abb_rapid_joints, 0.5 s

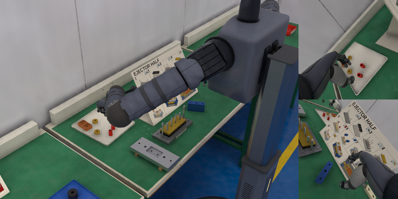R joints 72 71 -121 118 12 -26 66, 401 -262 141, 0 0 -100, 86 51 0, 70, tips 15 4 124, 24 89 125, 6 89 125, -10 41 66, -21 39 60. L joints 46 49 -76 92 32 -41 48, 560 231 122, 2 0 -100, -97 23 -2, 36, tips 15 -21 124, 24 -72 126, 6 -72 125, -10 -40 66, -22 -39 60. Torso joints 881. Base. Camera -441 1094 1115, 54 -62 -57, -76 -66 0
T_ROB_R: MoveAbsJ [71.8,70.6,-121.0,118.2,12.3,-26.4,66.1], vmax, fine, tool0;
T_ROB_R: g_MoveTo 70.3;
T_ROB_R: Set_thumb [15.0,3.9,124.2];
T_ROB_R: Set_index [24.0,88.9,125.2];
T_ROB_R: Set_middle [5.8,89.5,125.5];
T_ROB_R: Set_ring [-9.7,40.7,65.6];
T_ROB_R: Set_little [-21.1,38.8,59.8];
T_ROB_L: MoveAbsJ [45.9,49.1,-76.0,92.1,31.6,-41.3,48.0], vmax, fine, tool0;
T_ROB_L: g_MoveTo 36.0;
T_ROB_L: Set_thumb [15.1,-21.2,124.2];
T_ROB_L: Set_index [23.8,-72.5,125.5];
T_ROB_L: Set_middle [6.0,-71.9,125.3];
T_ROB_L: Set_ring [-9.6,-40.0,65.9];
T_ROB_L: Set_little [-21.5,-38.8,59.7];
Set_torso [880.7];
Set_base [0.0,0.0,0.0];

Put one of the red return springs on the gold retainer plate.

T_ROB_R: MoveAbsJ [71.8,70.5,-121.0,118.2,12.2,-26.4,66.1], vmax, fine, tool0;
T_ROB_R: Set_thumb [15.0,3.9,124.1];
T_ROB_R: Set_middle [5.7,90.1,125.5];
T_ROB_R: Set_ring [-9.7,40.8,65.2];
T_ROB_R: Set_little [-20.8,38.7,59.8];
T_ROB_L: MoveAbsJ [40.9,44.0,-75.8,81.4,26.7,-33.7,48.5], vmax, fine, tool0;
T_ROB_L: g_MoveTo 35.7;
T_ROB_L: Set_thumb [15.3,-21.7,124.4];
T_ROB_L: Set_index [23.8,-72.2,125.4];
T_ROB_L: Set_middle [6.0,-72.1,125.4];
T_ROB_L: Set_little [-21.4,-38.7,59.6];
